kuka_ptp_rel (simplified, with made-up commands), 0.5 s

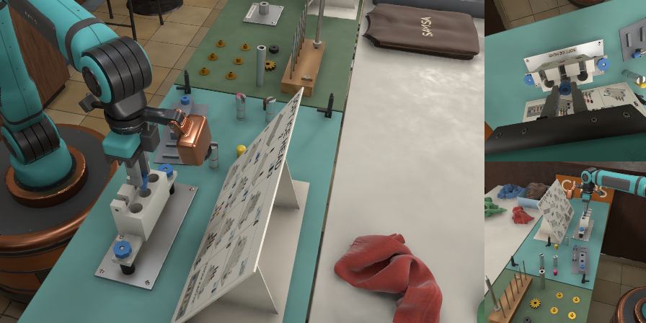R joints 25 7 91 0 82 -31, 671 -282 970, 0 -1 -100, -10 99 -1, 22. Camera 1051 -754 1572, -25 67 -70, 93 36 0

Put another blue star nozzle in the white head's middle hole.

PTP_REL {A1 -0.07, A2 0.02, A3 0.19, A4 0.00, A5 -0.20, A6 0.07}
GRIP(0.5)
